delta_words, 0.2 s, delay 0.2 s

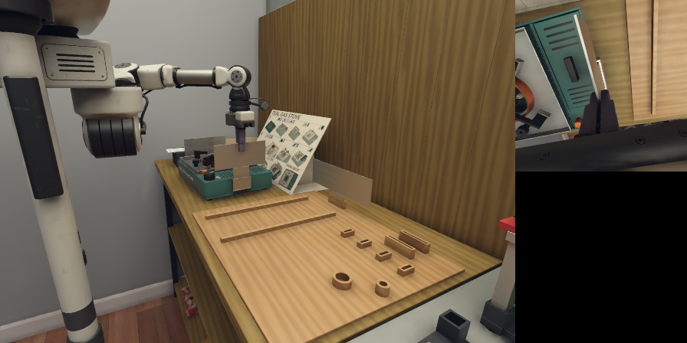R -55 193 910, 1 100 0, 49 -1 -87, 2. Base. Camera 1217, 0 29 96, 100 -1 0

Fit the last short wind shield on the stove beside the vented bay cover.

R down 11 near 1 close 2 B500500500
